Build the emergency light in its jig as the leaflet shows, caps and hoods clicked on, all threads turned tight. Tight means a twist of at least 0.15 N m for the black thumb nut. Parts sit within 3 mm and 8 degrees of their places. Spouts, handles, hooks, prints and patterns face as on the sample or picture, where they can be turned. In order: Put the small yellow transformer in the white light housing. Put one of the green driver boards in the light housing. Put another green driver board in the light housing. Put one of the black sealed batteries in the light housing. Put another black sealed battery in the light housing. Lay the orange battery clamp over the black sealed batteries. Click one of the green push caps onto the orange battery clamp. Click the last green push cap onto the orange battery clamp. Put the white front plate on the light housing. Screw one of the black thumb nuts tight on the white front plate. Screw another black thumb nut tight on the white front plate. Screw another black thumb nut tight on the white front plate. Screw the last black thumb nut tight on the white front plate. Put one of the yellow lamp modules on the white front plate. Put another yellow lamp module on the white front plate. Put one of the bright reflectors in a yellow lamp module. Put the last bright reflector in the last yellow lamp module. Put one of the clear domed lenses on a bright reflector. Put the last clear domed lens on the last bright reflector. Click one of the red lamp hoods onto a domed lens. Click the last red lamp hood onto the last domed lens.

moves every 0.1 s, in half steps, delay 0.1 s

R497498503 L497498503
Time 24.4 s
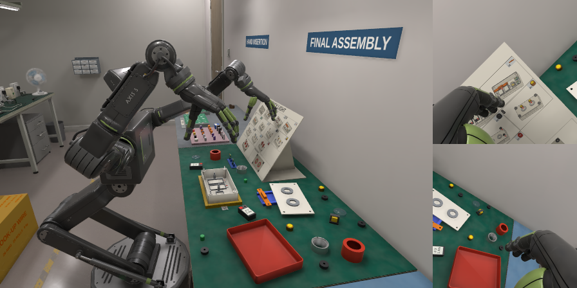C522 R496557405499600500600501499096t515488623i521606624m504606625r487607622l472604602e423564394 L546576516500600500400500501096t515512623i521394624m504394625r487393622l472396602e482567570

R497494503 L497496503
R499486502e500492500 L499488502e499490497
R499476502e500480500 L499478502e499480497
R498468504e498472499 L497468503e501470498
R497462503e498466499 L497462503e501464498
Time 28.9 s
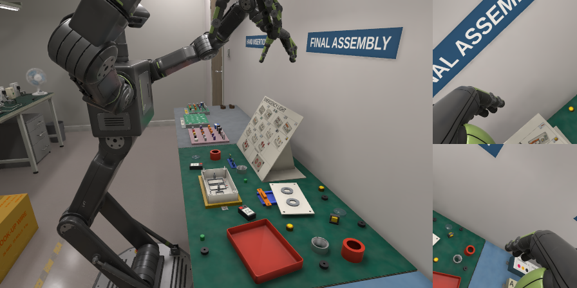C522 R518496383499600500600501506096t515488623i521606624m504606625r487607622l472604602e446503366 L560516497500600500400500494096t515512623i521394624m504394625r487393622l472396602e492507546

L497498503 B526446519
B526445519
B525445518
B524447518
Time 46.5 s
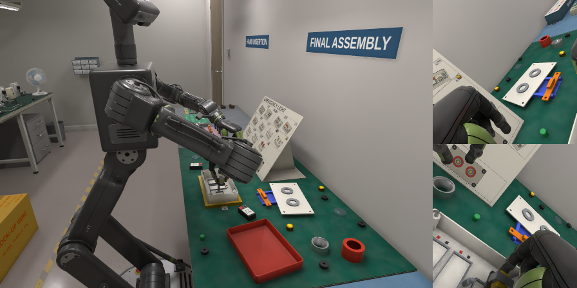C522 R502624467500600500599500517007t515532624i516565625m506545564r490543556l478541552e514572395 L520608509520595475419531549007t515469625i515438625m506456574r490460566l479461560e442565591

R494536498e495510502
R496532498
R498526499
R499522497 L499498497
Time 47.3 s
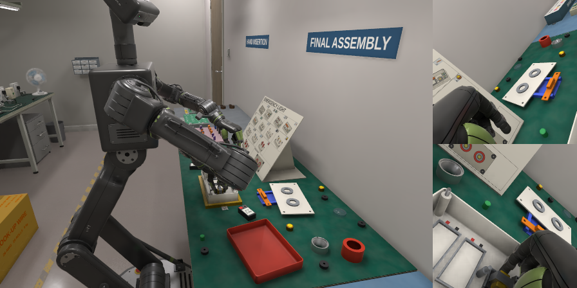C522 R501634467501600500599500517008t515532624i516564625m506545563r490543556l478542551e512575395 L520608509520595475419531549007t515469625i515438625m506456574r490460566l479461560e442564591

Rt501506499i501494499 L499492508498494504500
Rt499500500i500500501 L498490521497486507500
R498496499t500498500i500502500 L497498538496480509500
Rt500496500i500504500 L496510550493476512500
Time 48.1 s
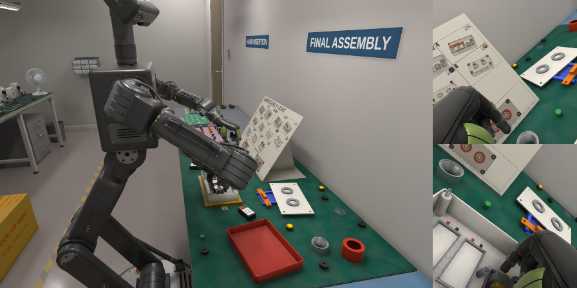C522 R501633467500600500599500517018t515524624i515571625m506544567r490541558l478541553e512575395 L519612525514595472405520522007t515469625i515438625m506456574r490460566l479461560e432559595

R499444497500494500500m500500505r500501505l501498504e516470498 L496528566495468517500
R502432496500486500500m500500502l501498503e521456492 L497528562495468515500
R509430493500476500500m500500502e520444474 L496528559495470515500
R518438488500468500500r500500502l500500502e514434454 L497528553495474515500
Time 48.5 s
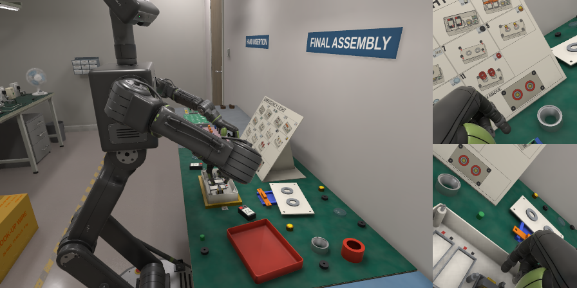C522 R502621467501600500597500524018t515524624i515571625m506543573r490541564l479539558e516566393 L518618539509595471400509498007t515469625i515438625m506456574r490460566l479461560e428557596

R537448481500464500500 L498524540497478512500
R549460471499464502500r500499501 L498520525499482508500
R552470450499464502500r500499501 L497512512500490504500
R546478433500464500500
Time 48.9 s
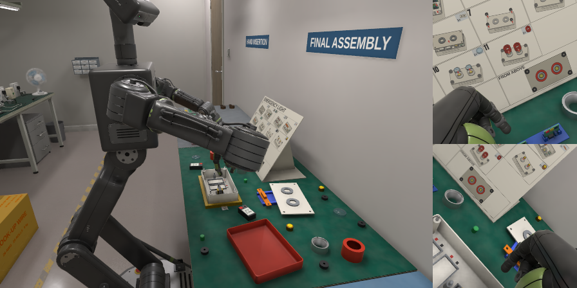C522 R510611462500600499587501549018t515524624i515571625m507543574r490541565l479539559e513551374 L518624548506595469401500483007t515469625i515438625m506456574r490460566l479461560e427557596

R534482417502464501500
R520486408502464501500
R504486404500464500500e396456398
R491488405500464500500e389462413
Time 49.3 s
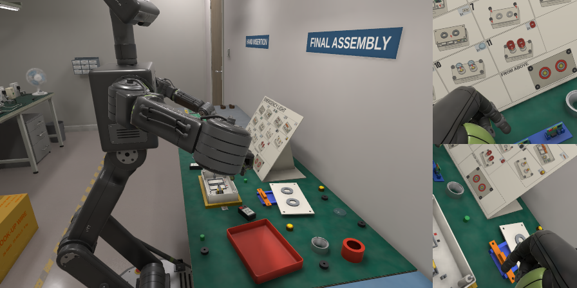C522 R517608444499600500572501570018t515524624i515571625m507543574r490540566l479539560e494541349 L518624548506595469402500483007t515469625i515438625m506456574r490460566l479461560e427557596

R479486412500464500500e388474428
R469486421500464500500
R463486430500464500500
R462488436499464502500
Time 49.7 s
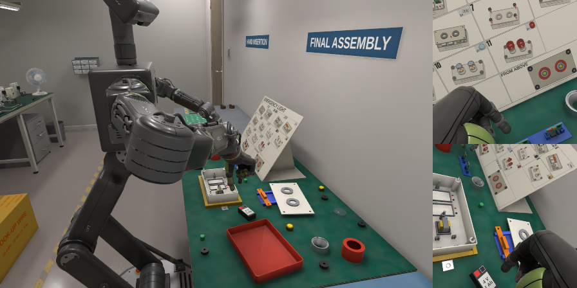C522 R512605426500600500551500586018t515524624i515571625m507543574r490540566l479539560e469538336 L518624548506595469402500483007t515469625i515438625m506456574r490460566l479461560e428557596

R478488436499462502500
R495488435500462500500
R505490437500464500500
R507492442499466502500 L500498500
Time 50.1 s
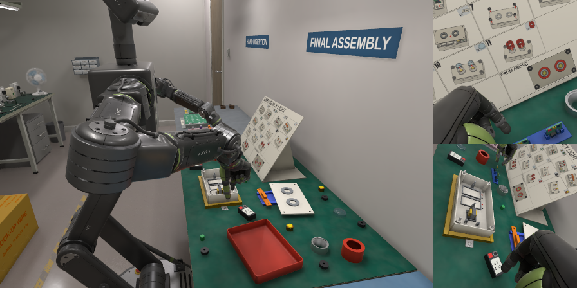C522 R509603412500600501527499596018t515524624i515571625m507543574r490540566l479539560e456538333 L517624548506595469402500483007t515469625i515438625m506456574r490460566l479461560e428557596

R505498454499472502500
R503504467500480500500
R501504483500490500500
hold
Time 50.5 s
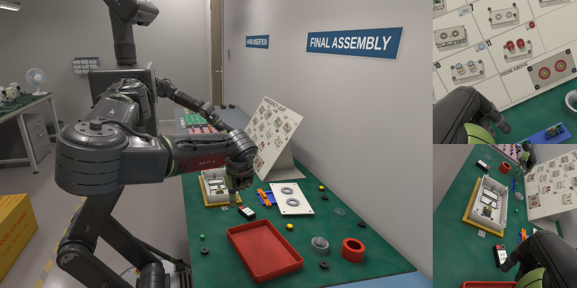C522 R511603403499600501510499600018t515524624i515571625m507543574r490540566l479539560e455538333 L518624548506595469402500483007t515469625i515438625m506456574r490460566l479461560e428557596

R498498499
hold
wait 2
L498514495
L497530488500502500500
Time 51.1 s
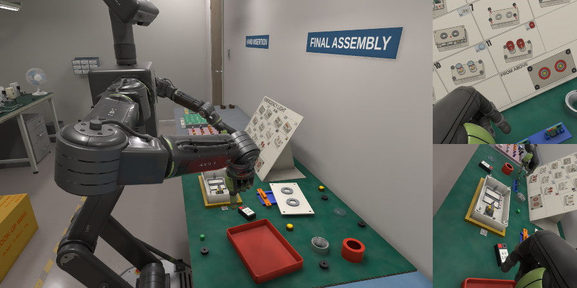C522 R511603403499600501509499600018t515524624i515571625m507543574r490540566l479539560e455538333 L518624548506595469402500483007t515469625i515438625m506456574r490460566l479461560e428558596

L497536488
L499528491
L500514496
L499504497
